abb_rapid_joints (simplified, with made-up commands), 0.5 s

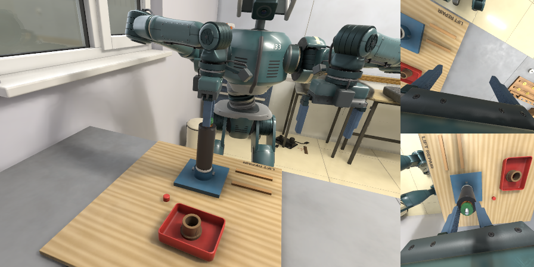R joints 110 37 -102 95 -74 89 -28, 477 -160 216, 0 0 -100, 99 -10 0, 36. L joints 103 29 -91 84 -79 97 -125, 510 132 230, 0 0 -100, 0 100 0, 110. Torso joints 343. Base. Camera 1045 -143 456, -89 -6 -45, -10 99 7
T_ROB_R: MoveAbsJ [109.8,36.8,-101.5,94.9,-74.1,89.4,-27.6], v10, fine, tool0;
T_ROB_R: g_MoveTo 36.1;
T_ROB_L: MoveAbsJ [102.9,29.4,-91.0,83.7,-79.3,96.5,-125.2], v10, fine, tool0;
T_ROB_L: g_MoveTo 110.0;
Set_torso [342.9];
Set_base [0.0,0.0,0.0];

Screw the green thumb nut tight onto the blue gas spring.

T_ROB_R: MoveAbsJ [106.3,37.2,-96.6,95.0,-76.8,92.4,-91.0], v40, fine, tool0;
Set_base [-0.2,-0.1,0.0];
